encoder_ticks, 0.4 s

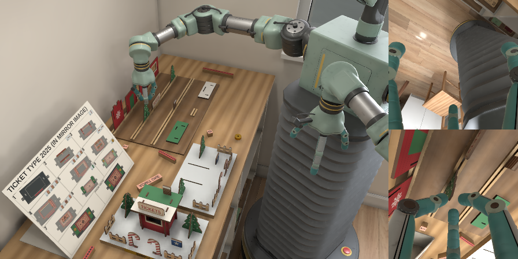R joints 67 79 -77 72 -120 95 24, 405 -634 119, -1 0 -100, -50 87 1, 19, tips 0 -18 146, 15 9 146, -15 9 147. L joints 99 27 -74 134 -112 122 -22, 310 89 317, 0 0 -100, 0 -100 0, 142, tips 0 82 147, 71 -41 147, -71 -41 147. Torso joints 396. Base. Camera 1051 421 1053, -48 -56 -67, -76 65 0
2815,2944,1168,2866,683,3135,2323,19,0,-18,146,15,9,146,-15,9,147,3176,2357,1209,3578,775,3437,1797,142,0,82,147,71,-41,147,-71,-41,147,396,0,0,2048

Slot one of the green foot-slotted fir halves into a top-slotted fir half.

2813,2941,1168,2866,684,3132,2326,19,0,-18,147,14,9,146,-16,9,147,3176,2357,1209,3578,775,3437,1797,142,0,82,147,71,-41,147,-71,-41,147,396,0,0,2048
